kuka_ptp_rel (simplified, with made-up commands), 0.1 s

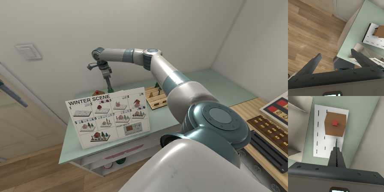R joints 87 38 -89 69 88 -88 -38, 739 -326 133, 0 0 -100, 94 -35 0, 2. L joints 104 27 -90 80 101 -99 58, 684 160 308, 0 0 -100, 9 -100 -1, 128. Torso joints 704. Base. Head -47 44. Camera 113 -61 633, 49 -53 -70, -73 -68 0

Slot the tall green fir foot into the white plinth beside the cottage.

R: PTP_REL {A1 -0.18, A2 0.03, A3 -0.01, A4 0.10, A5 -0.10, A6 0.16, A7 0.08}
R: GRIP(0.0)
